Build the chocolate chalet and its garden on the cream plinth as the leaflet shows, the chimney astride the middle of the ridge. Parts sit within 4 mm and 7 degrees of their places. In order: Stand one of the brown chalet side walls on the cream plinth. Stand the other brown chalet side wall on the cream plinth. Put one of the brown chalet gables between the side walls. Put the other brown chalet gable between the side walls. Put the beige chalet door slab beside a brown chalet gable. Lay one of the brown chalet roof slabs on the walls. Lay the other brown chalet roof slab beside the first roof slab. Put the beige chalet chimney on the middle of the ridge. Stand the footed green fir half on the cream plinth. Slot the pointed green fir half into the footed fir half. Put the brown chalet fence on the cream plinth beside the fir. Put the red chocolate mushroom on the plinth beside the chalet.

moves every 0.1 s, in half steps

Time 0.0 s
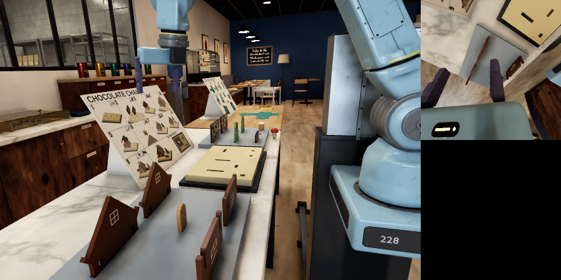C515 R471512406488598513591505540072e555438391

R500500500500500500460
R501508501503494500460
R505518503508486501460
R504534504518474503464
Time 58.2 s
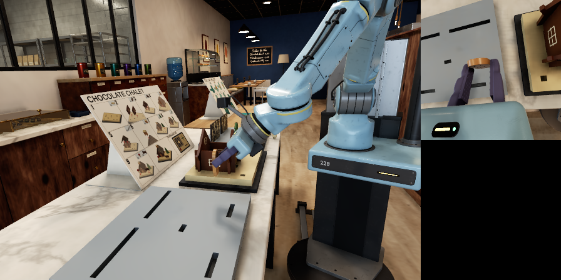C515 R498551391427566520528501596029e587462404

R557474591
R555476587500502500500
R555476590
R554476588
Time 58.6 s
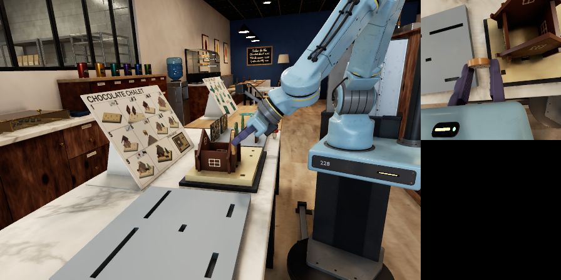C515 R510545411428566521528501596029e599452411

R547486584500502500500
R538500579e509474532
R516526563503502500500e470488526
R498548552e441506515
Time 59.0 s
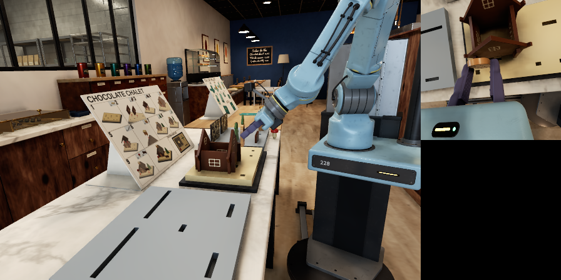C515 R517547426428566522529500596029e601446418

R488560535500502500500e431522497
R486562523
R488550513
R493532507
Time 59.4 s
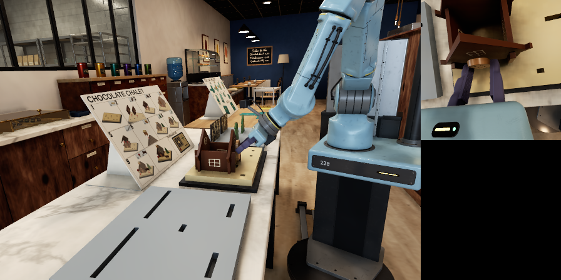C515 R514559431428566522530501595029e587452416

R499514501
hold
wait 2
R500500500
R499502501
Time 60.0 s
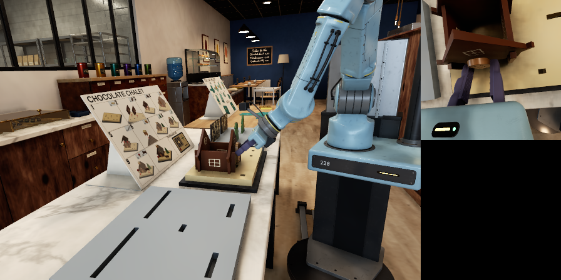C515 R514560431428566522530501595029e585453416

R497506503
R496508501
R496510501
R496510501503500500500
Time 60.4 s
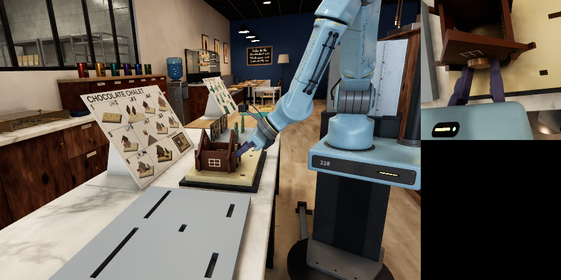C515 R513562431428566522530501595029e583454415

R497510503
R500508500500500500500
R500508500
R500510500
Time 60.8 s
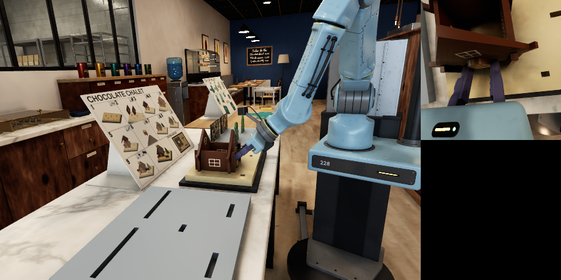C515 R513564431428566523530500595029e582456414

R500512500
R500510500
R500508500
R500506500
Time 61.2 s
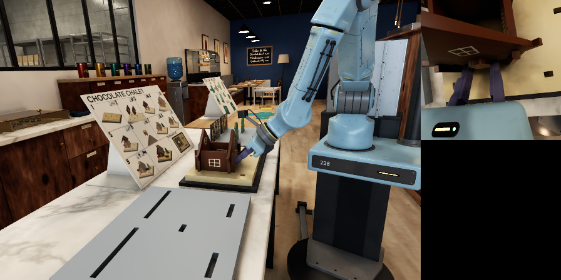C515 R513566431428566523530500595029e580457413

hold
hold
R500500500500500500510
hold
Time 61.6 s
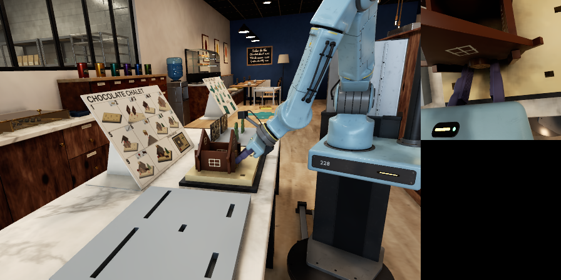C515 R513566431428566523530500595029e580457413

hold
hold
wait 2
R503498500
R507496502
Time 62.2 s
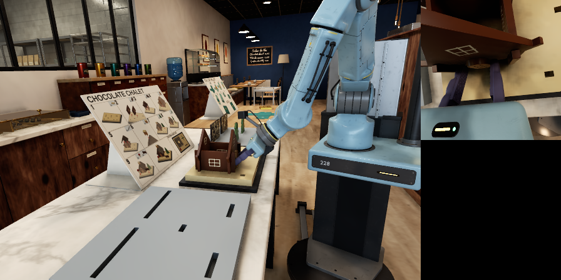C515 R513566431428566523530500595039e580457413

R516486500
R524474497500504500490
R533462495500510503500
R533454495501516504500
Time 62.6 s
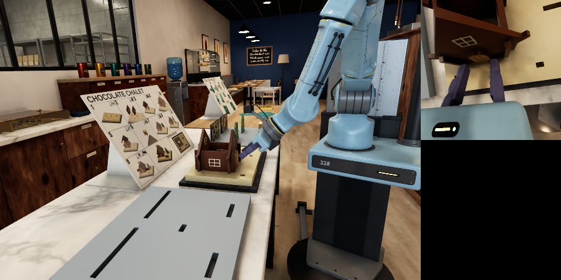C515 R518561431428565525533500594031e587453414

R530450500501524504500
R527450506501528504500e555476508
R525454516501530504500e532474525
R526456533502534506500e522474531
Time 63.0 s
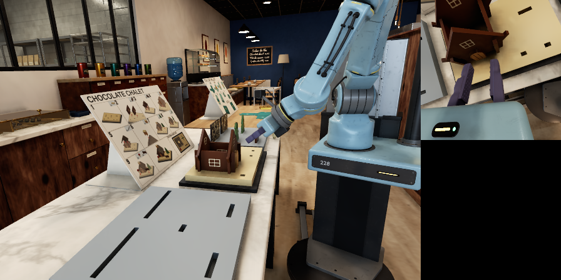C515 R524550432432562539551501586029e599447416

R521466551502538506500
R510478566501538504500
R495488579501538501500
R488496586501538501500
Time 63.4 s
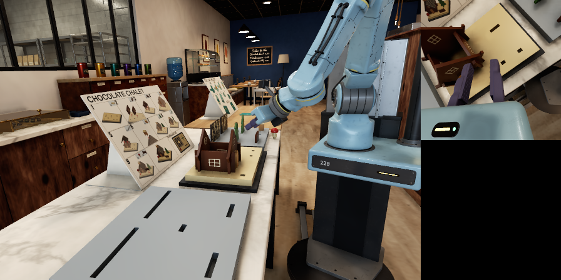C515 R526545446444560557573502569029e598445421

R480500587500540500500
R478500584497538500500
R478500578497536500500
R475500575496538498500
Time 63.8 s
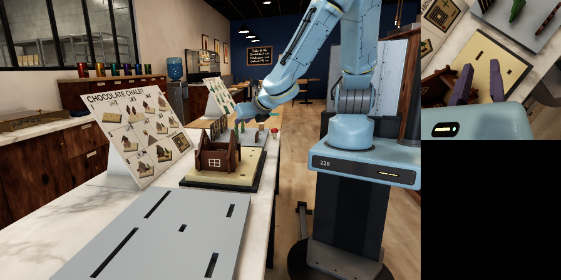C515 R522545464462561570589503545029e587446424

R471502573495538497500
R467506569495536497500
R464512556495536497500
R456516550492536497500
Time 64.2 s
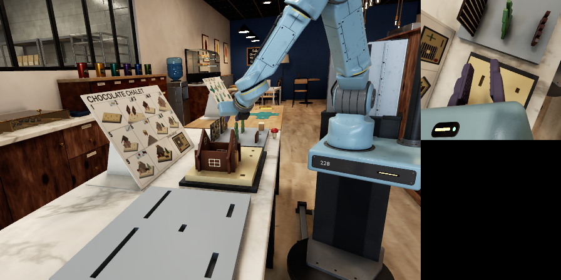C515 R515546479485564575598502518029e573450430

R450522546490536498500
R449524545489536499500
R449526539489536499500
R449526539489534499500
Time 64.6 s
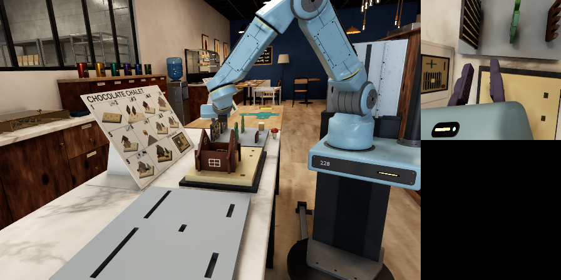C515 R504551489506570571599501490029e557458438

R455526537489530499500
R465526533490524501500
R478522527493516501500
R492516518
